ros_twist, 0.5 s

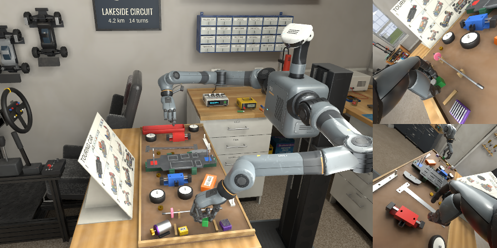R 605 -190 136, 0 0 -100, -4 100 0, 13, tips 16 26 123, 25 68 124, 6 43 75, -13 40 67. L 525 451 59, 0 0 -100, -98 21 0, 14, tips 17 -33 123, 25 -63 124, 6 -63 124, -13 -42 57. Base. Camera 670 1166 737, -10 -91 -41, -99 10 1

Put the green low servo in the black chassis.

right_twist: {linear: {x: 0.000, y: 0.000, z: 0.000}, angular: {x: 0.00, y: 0.00, z: 0.00}}
right_gripper: {position: 0.014}
right_thumb: {thumb_x: 0.000, thumb_y: 0.000, thumb_z: 0.000}
right_index: {index_x: 0.000, index_y: 0.000, index_z: 0.000}
right_middle: {middle_x: 0.000, middle_y: 0.000, middle_z: 0.000}
right_ring: {ring_x: 0.000, ring_y: 0.000, ring_z: 0.000}
left_twist: {linear: {x: -0.017, y: -0.230, z: 0.057}, angular: {x: 0.00, y: 0.00, z: 0.17}}
left_gripper: {position: 0.000}
left_thumb: {thumb_x: 0.000, thumb_y: 0.000, thumb_z: 0.000}
left_index: {index_x: 0.000, index_y: 0.000, index_z: 0.000}
left_middle: {middle_x: 0.000, middle_y: 0.000, middle_z: 0.000}
left_ring: {ring_x: 0.000, ring_y: 0.000, ring_z: 0.000}
cmd_vel: {linear: {x: 0.000, y: 0.000}, angular: {z: 0.000}}
